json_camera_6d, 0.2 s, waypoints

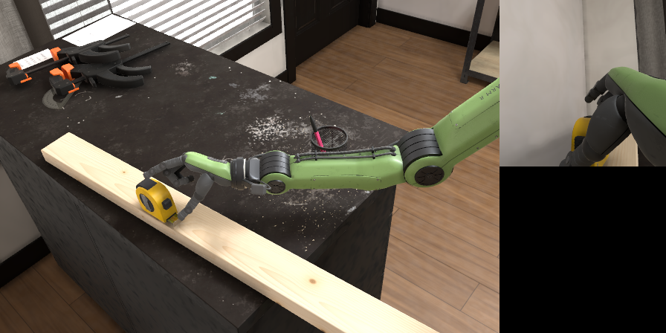R -166 54 995, -77 62 12, -63 -77 -5, 63, tips 15 -6 124, 15 100 125, 6 43 74, -10 40 66. Camera 1709, -9 -74 -66
{"arm": {"position": [-0.166, 0.054, 0.995], "rotation": [-0.058, 0.113, -0.992, -0.631, -0.774, -0.052], "gripper": 0.063, "thumb": [0.015, -0.006, 0.124], "index": [0.015, 0.100, 0.125], "middle": [0.006, 0.043, 0.074], "ring": [-0.010, 0.040, 0.066]}}

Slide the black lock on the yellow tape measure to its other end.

{"arm": {"position": [-0.159, 0.020, 0.953], "rotation": [-0.016, 0.075, -0.997, -0.600, -0.798, -0.050], "gripper": 0.072, "thumb": [0.015, -0.012, 0.123], "index": [0.015, 0.106, 0.123], "middle": [0.006, 0.043, 0.074], "ring": [-0.010, 0.040, 0.066]}}
